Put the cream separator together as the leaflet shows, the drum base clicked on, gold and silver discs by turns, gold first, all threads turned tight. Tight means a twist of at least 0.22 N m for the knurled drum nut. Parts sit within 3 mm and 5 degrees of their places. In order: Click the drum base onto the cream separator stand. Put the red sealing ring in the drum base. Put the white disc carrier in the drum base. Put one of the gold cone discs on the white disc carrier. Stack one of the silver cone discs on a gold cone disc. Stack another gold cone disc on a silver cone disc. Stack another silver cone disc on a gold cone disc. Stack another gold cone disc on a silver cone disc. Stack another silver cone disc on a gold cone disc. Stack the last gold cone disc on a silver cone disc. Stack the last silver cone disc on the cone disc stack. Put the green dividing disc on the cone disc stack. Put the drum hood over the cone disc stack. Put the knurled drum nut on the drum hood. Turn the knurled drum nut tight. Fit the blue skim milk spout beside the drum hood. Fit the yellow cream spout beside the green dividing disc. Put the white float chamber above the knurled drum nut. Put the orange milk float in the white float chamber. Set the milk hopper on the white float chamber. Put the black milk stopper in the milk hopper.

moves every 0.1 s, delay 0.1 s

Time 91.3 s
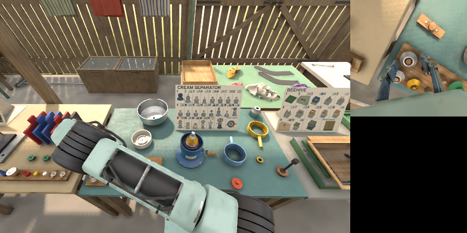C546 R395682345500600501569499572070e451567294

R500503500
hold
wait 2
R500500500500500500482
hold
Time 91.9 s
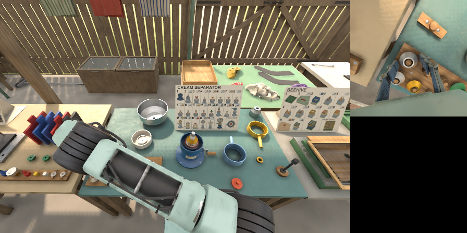C546 R395683345500600501569500572070e451568294

hold
hold
hold
hold
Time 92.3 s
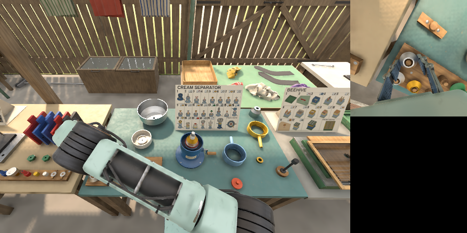C546 R395683345500600501569500572056e451568294

R500498500500500500495
R500489500
R501478500
R505466501
R514459502
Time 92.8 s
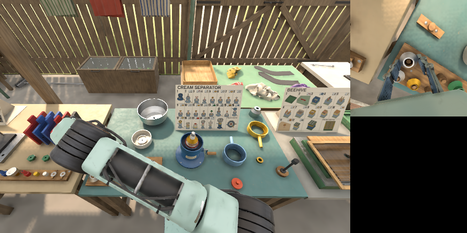C546 R395679345499600501569500572056e452565293

R530460504
R546467505e521455493
R556475506e524457495
R559480506e526461498
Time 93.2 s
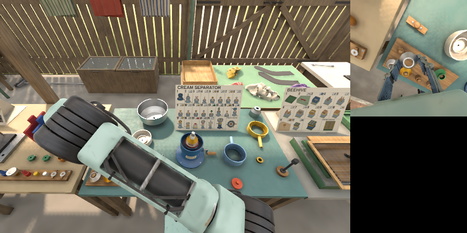C546 R407662347499600502569500572056e459547290

R559482507e527466501
R559482507e528469501
R560482507e530471501
R561482507e531473501
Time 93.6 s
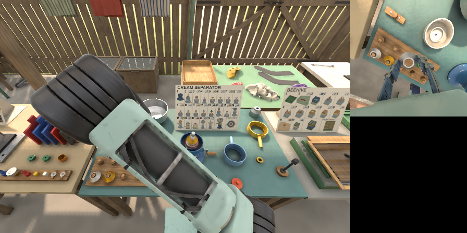C546 R433654349499600501569500572056e471530290

R559482507e530476501
R558482507e531478500
R559483507e531481500
R560482507e531482499
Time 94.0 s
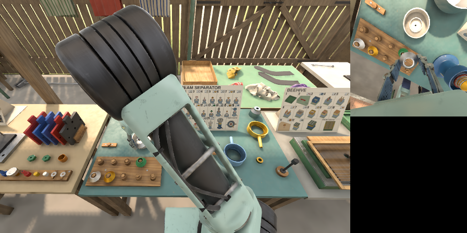C546 R459646352499600502569500572056e486519290

R560482507e531484498
R560482507e530486498
R560482507e529488497
R559482507e526490497
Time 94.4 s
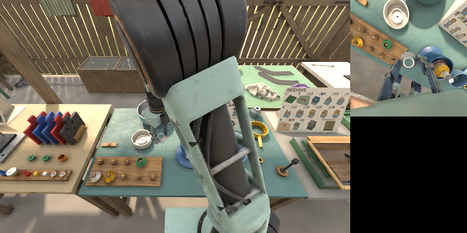C546 R485639354499600502569500572056e500511289

R556486507
R553489507
R544494505
R535498504
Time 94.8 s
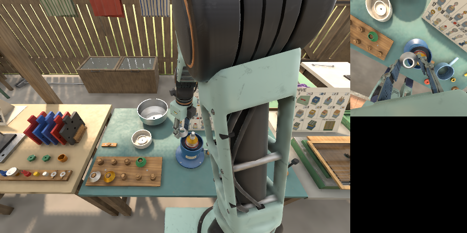C546 R509632357499600501569500572056e511507288

R521500503
R510501502
R504501501
hold
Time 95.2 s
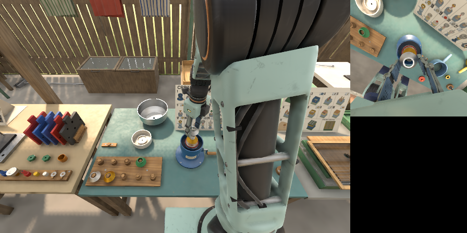C546 R520632358500600501569499572056e514507289

R501500500
hold
hold
hold
R500510500
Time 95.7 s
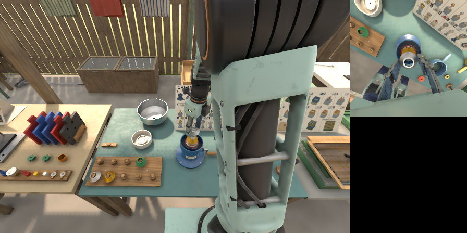C546 R521632358500600501569499572056e514507289

R500520500
R500524500
R500523500
R500520500
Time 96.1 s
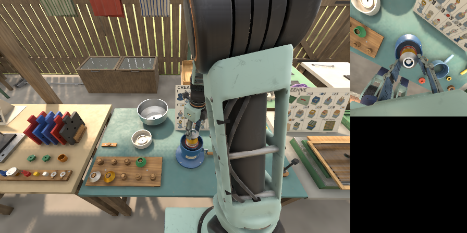C546 R521639358500600501569499572056e512509293

R501517500
R500514500
R500510500
R500506500
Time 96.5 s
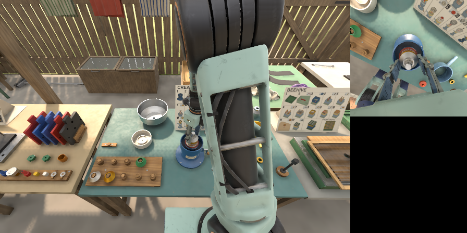C546 R521647358500600501569499572056e510512299

R500504500
hold
hold
hold
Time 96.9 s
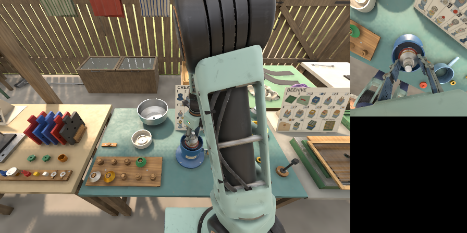C546 R521649358500600501569499572056e510513300

R500500500500500500514
hold
hold
hold
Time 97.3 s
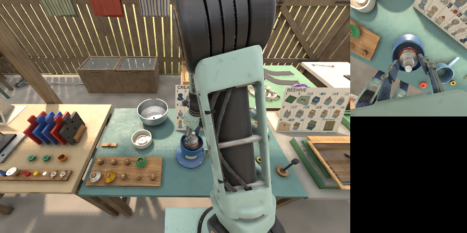C546 R521649358500600501569499572069e510513300

hold
hold
R500497500
R499489500
R497479499e500492485
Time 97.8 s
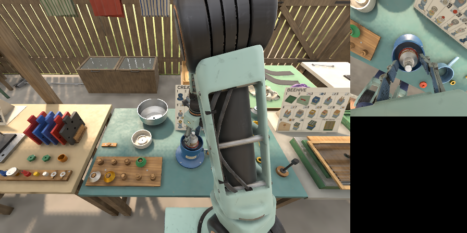C546 R521648358500600501569499572070e510513300

R492466498e503488475
R485459495
R469468490
R453485485499499500500
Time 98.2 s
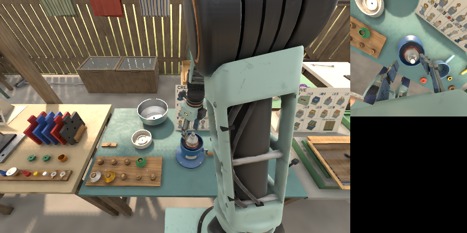C546 R516633357500600502569499572070e512508290

R444505482
R444520482
R444527481500499500500
R444527482e468512502
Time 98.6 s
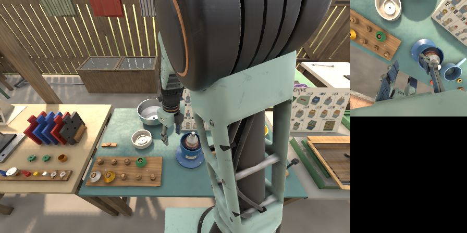C546 R492637349500600501568499573070e507507285

R445526482500499501500e466514501
R443526482
R444526483500499501500
R444526482
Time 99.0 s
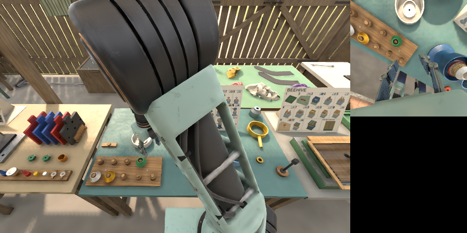C546 R467648342501600501567499574070e492513285

R445526482500499501500
R443526481
R444526482500499501500e465526494
R444527483e466529493
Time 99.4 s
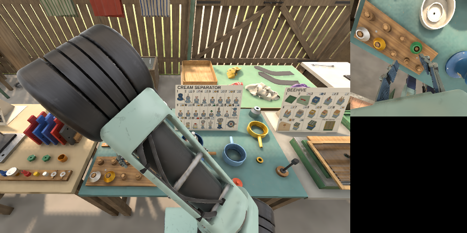C546 R443659334501600501567499575070e477523285

R446526483500499501500e469529493
R450523484e473528493
R459518488e479524494
R470514491500499502500
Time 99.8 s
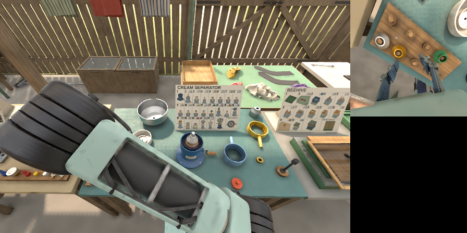C546 R420670327501600500566499575070e463536282

R482509495
R490504498
R496501500
R498500500
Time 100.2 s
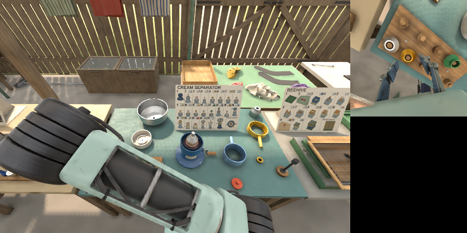C546 R413673325499600500565500576070e458542281

hold
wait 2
R500510500
R500520500
R500522500
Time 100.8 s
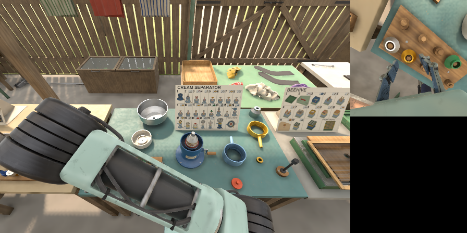C546 R413675325499600501565500576070e458543281

R500517501
R500511500
R500507500
hold
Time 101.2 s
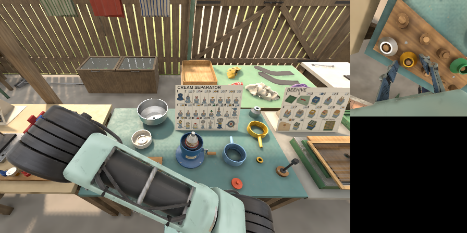C546 R413683325499600500565500576070e455548283

R500501500
hold
hold
R500500500500500500481
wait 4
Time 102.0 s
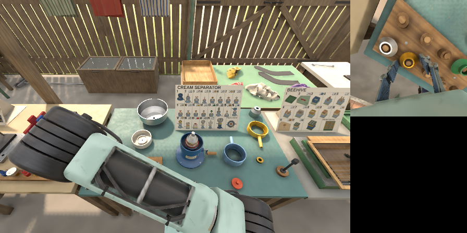C546 R413683325499600500565500576070e455548283

hold
hold
hold
R500494500
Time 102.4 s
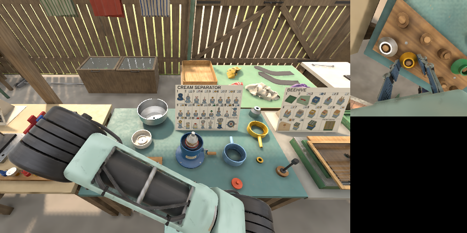C546 R413683325499600500565500576056e455548283

R500484500
R503472501
R508461502
R520458506500500499500e519469492
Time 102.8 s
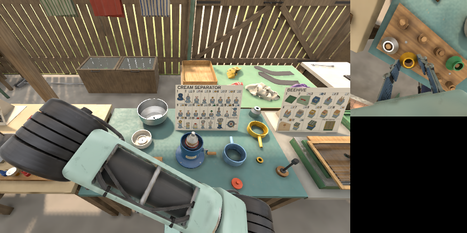C546 R414675325499600501565500576056e458543282

R537462512e525467496
R549469516
R554476518
R556479518
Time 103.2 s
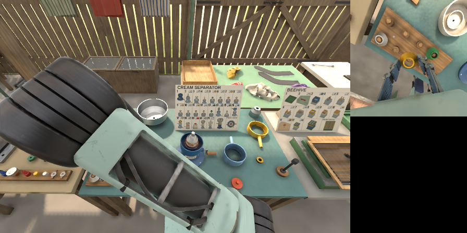C546 R430659330498600501565500576056e469529281

R557479518
R557479518
R557479518e531481503
R557479519e530483502
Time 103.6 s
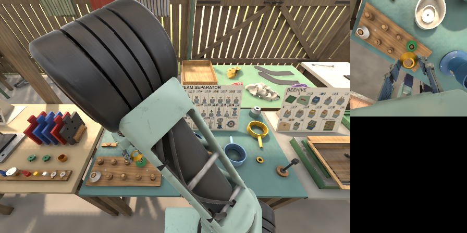C546 R455650338499600501565500576056e484518284

R557479519e530484502
R557479519e530486501
R556480518
R556480518
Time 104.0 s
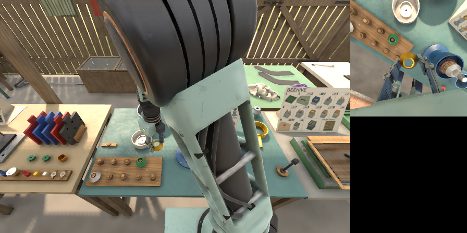C546 R480641345499600501565500576056e498510285

R556480518
R555483518
R554487518
R547492516
